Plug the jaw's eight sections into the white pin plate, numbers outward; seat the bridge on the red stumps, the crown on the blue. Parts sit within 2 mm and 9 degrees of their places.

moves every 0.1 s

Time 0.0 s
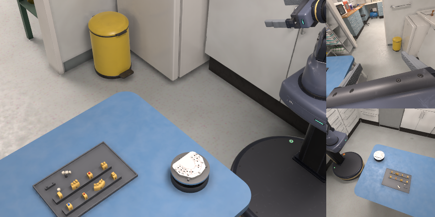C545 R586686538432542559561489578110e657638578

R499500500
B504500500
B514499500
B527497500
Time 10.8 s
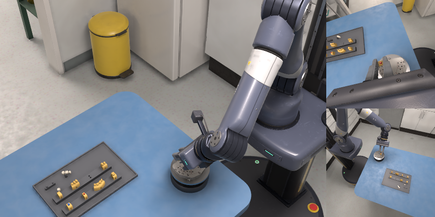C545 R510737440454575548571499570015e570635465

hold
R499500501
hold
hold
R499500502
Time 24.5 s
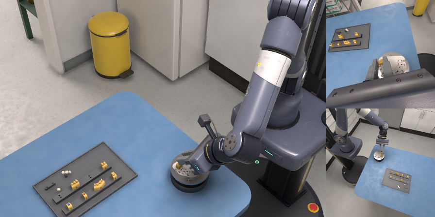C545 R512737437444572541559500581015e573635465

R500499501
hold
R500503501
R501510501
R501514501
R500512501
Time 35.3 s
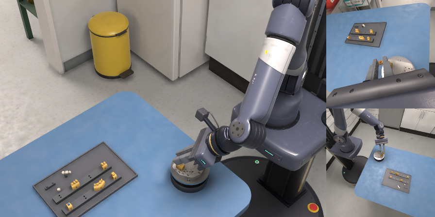C545 R510734435432569523537505593015e576631472

R522508505505512494500
R512505502503507497500
R503502501501502499500
R500500500
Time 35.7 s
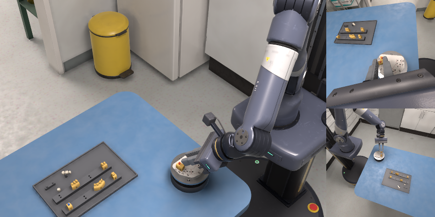C545 R514736435437571532545500589015e576633469

hold
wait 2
R498500501
hold
R498500501
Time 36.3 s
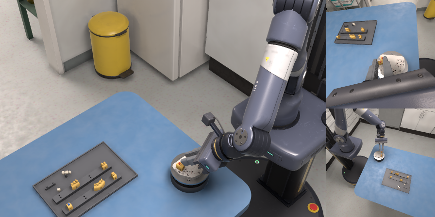C545 R514736435437571532545500589015e576633469

hold
hold
hold
R501507501
R501515501
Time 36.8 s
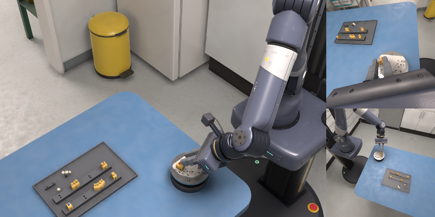C545 R514737435437571532545500589015e576633468

R500514501
R499510501
R499505501
R499503501
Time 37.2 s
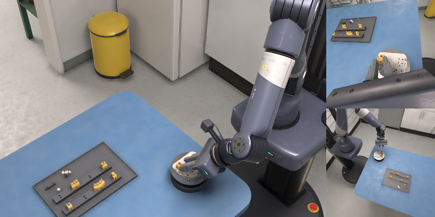C545 R513742435437571532545500589015e574635464

R499502502
R500503502
R500502501
hold
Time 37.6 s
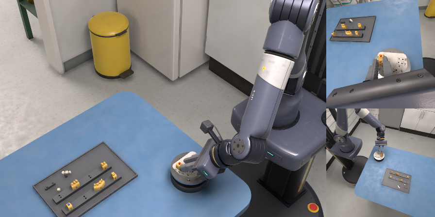C545 R513744436437571532545500589015e574635464

hold
R500503501
R500507501
hold
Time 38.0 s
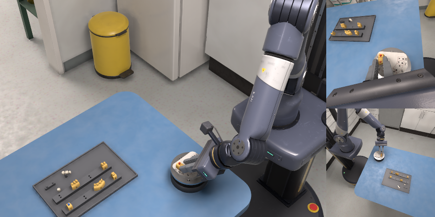C545 R513745435437571532545500589015e573636463

hold
hold
hold
R500500501500500500510
R500500501500500500509
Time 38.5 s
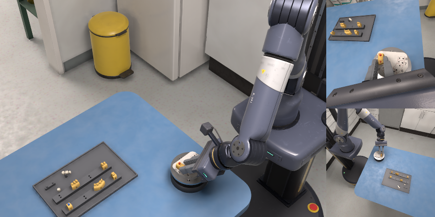C545 R513746435437571532545500589022e573636462

hold
hold
hold
R500495500
R500489500
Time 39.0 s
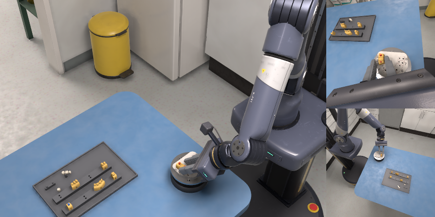C545 R513744435437571532545500589024e573636463

R500484501
R498483502499499500500
R488486503498493501500
R477489505496486502500
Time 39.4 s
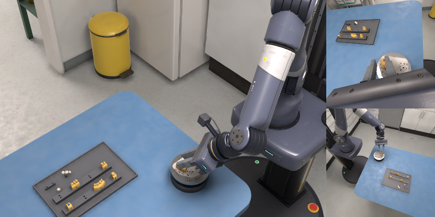C545 R511738436435571528541501591024e575633469

R470492506496483503500
R468495506497482502500
R467498506498481502500
R466499506499481502500
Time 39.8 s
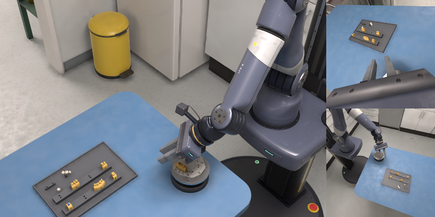C545 R496736439428569504512506599024e573630477

R466500506499481501500
R466501506500481501500
R466502506501481501500
R466503506501481500500
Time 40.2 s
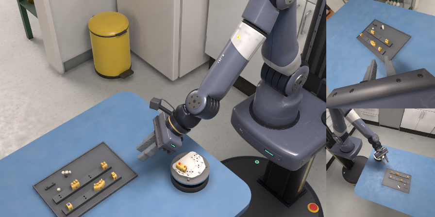C545 R481737441429569484483505598024e567631482

R467504506501481500500
R468505506502481500500
R469506505503481500500
R469508505503482499500
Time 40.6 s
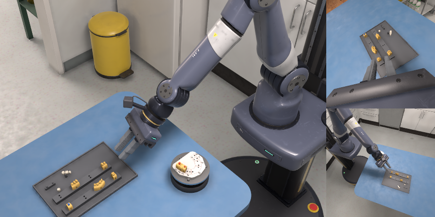C545 R468740444436570469459502591024e556634485

R471512505503482498500
R474514505503483498500
R479517504503486498500
R485517503503490498500
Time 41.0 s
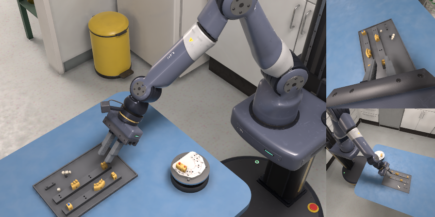C545 R456748446448575458436499577024e543641487

R493510502501494499500
R499502501500498500500
hold
hold
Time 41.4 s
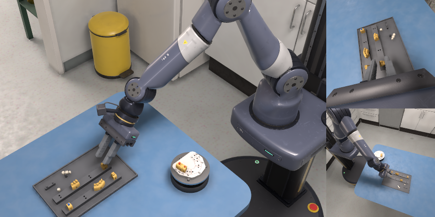C545 R455749446450575457433499575024e540643487

hold
hold
R501499500
hold
R501499500
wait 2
R501508501
R501516501
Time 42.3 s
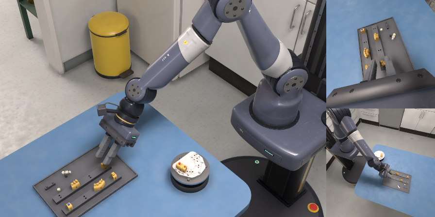C545 R455750446450575457434499575024e539643486

R500516501
R500511500
R501505500
R501502501
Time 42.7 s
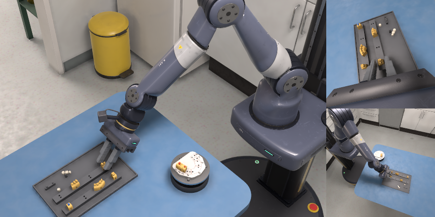C545 R455756446450575457434499575024e536646485

R501500501
hold
R501499500500500500495
hold
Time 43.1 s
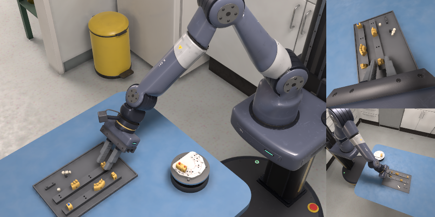C545 R455756446450575457434499575024e536646485

R500499500500500500495
R500499501500500500495
R501500501500500500495
hold
